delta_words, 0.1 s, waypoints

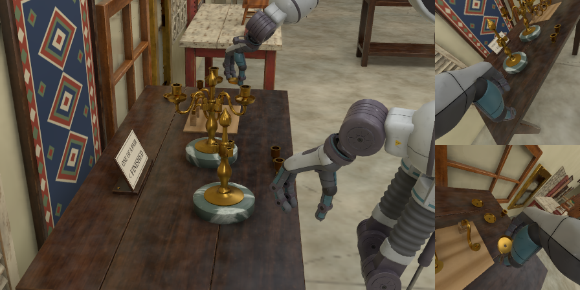R 72 627 1925, -3 100 4, -49 -5 87, 51, tips 22 19 153, 30 91 155, 6 90 155. L 194 604 975, 1 100 0, 81 -1 -59, 50, tips 21 -23 153, 30 -93 154, 6 -93 154. Camera 741, 0 43 90, 100 -1 0

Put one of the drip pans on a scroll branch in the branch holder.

R up 10 near 31 tipaway 0 close 14t501513499i500492499m500495499 L right 0 tipaway 0 open 1t500500500i500501500m500500501
